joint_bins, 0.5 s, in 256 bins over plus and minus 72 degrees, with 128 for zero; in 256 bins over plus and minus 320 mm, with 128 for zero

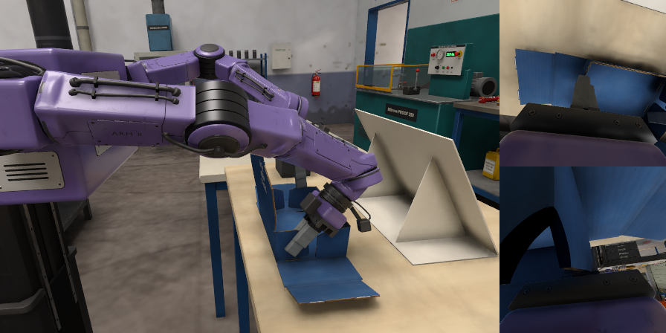R joints 88 -2 44 38 10 -126 -113, 490 -95 38, -67 -6 -74, 10 -100 0, 6. L joints 105 31 58 91 -63 -73 -100, 563 144 87, 14 1 -99, 6 -100 0, 0. Torso joints 830. Base. Camera 371 -675 413, 6 95 -31, 100 -7 -4

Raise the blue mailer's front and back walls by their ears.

125 128 128 123 129 129 129 11 128 128 128 129 128 128 128 8 128 128 128 128
